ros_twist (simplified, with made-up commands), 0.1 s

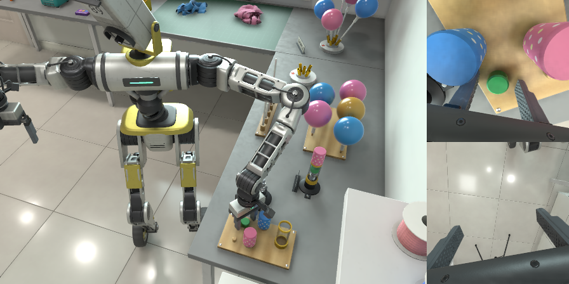R 283 -370 318, 0 0 -100, 0 100 0, 110. L 403 327 26, 0 0 -100, 53 -85 0, 54. Base. Camera 1044 206 1030, -72 2 -70, 3 100 -1

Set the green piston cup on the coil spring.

right_twist: {linear: {x: 0.000, y: 0.000, z: 0.000}, angular: {x: 0.00, y: 0.00, z: 0.00}}
right_gripper: {position: 0.110}
left_twist: {linear: {x: 0.002, y: -0.006, z: 0.003}, angular: {x: 0.00, y: 0.00, z: 0.00}}
left_gripper: {position: 0.027}
cmd_vel: {linear: {x: 0.000, y: 0.000}, angular: {z: 0.00}}
